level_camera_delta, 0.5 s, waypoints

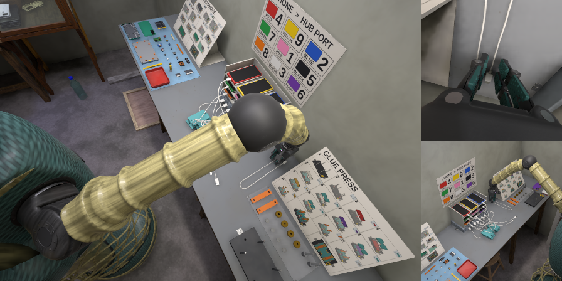R 418 909 418, 4 100 2, -52 0 86, 24. Base. Camera 943, 9 87 48, 100 -10 0

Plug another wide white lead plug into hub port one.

R503504502500493500500 B500500500
